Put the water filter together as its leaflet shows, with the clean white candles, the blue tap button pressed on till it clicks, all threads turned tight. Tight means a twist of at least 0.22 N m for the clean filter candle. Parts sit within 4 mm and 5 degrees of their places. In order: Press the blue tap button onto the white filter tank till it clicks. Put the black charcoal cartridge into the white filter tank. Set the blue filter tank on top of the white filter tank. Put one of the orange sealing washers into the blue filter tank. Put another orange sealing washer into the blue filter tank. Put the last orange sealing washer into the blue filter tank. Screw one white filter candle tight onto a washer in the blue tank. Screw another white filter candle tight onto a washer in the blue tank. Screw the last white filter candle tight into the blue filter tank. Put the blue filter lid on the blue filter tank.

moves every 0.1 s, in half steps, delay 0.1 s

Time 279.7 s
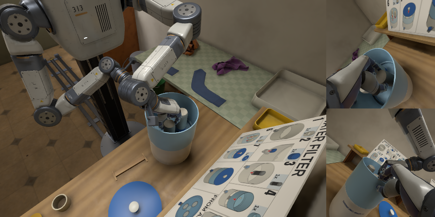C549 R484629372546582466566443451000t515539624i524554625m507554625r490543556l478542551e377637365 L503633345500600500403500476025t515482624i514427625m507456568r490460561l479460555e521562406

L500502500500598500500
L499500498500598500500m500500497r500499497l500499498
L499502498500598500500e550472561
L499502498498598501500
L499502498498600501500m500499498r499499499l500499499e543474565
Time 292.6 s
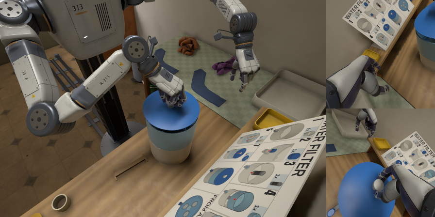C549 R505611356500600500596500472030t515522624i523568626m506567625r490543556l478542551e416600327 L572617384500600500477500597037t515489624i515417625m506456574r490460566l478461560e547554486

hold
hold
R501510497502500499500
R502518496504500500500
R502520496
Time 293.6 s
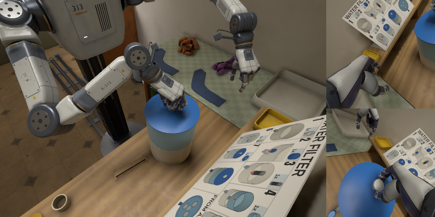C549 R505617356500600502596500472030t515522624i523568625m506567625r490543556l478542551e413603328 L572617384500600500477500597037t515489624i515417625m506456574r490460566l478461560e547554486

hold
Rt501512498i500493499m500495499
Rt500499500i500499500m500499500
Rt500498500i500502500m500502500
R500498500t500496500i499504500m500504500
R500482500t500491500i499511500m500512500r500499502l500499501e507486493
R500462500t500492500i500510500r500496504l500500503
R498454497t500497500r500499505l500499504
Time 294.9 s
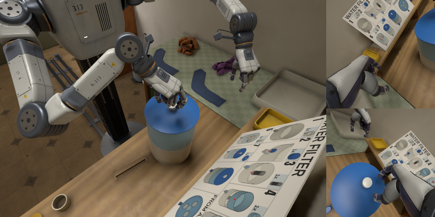C549 R500606344500600502596500472051t515514625i524579626m506580625r490541564l479539558e408597322 L572617385500600500477500597037t515489624i515417625m506456574r490460566l478461560e547554486

R448514403498500501500
R449518404r500499501l500500501
R450520406r500499501
R451522403
R451522403499502498500
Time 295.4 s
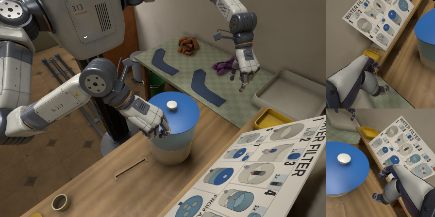C549 R486611318500600501596501472051t515514625i524579626m507580625r490540566l478539560e387596317 L572617385500600500477500597037t515489624i515417625m506456574r490460566l478461560e547554486

R450522406
R453522409
R457520416498500501500
R468514437
R480510461
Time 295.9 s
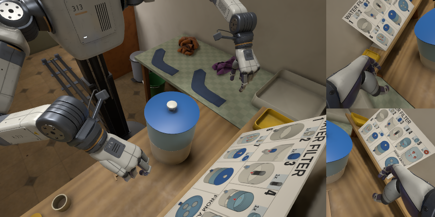C549 R474616295500600500596500471051t515514625i524579626m507580625r490540566l478539560e374594316 L572617384500600500477500597037t515489624i515417625m506456574r490460566l478461560e547554486

R488506477
R494502487e492492498
hold
R499500498
hold
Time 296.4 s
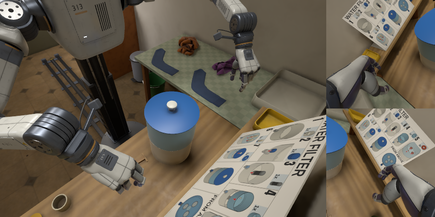C549 R472617291500600500596500471051t515514625i524579626m507580625r490540566l478539560e372593315 L572617384500600500477500597037t515489624i515417625m506456574r490460566l478461560e547554486

hold
hold
hold
hold
hold
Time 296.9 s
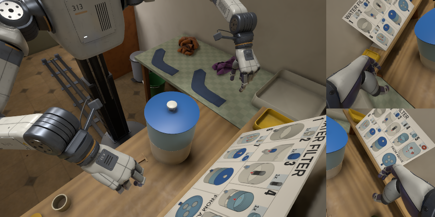C549 R472617291500600500596500471051t515514625i524579626m507580625r490540566l478539560e372593315 L572617384500600500477500597037t515489624i515417625m506456574r490460566l478461560e547554486

hold
hold
hold
hold
hold
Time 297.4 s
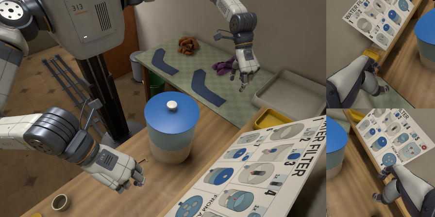C549 R472617291500600500596500471051t515514625i524579626m507580625r490540566l478539560e372593315 L572617384500600500477500597037t515489624i515417625m506456574r490460566l478461560e547554486

done
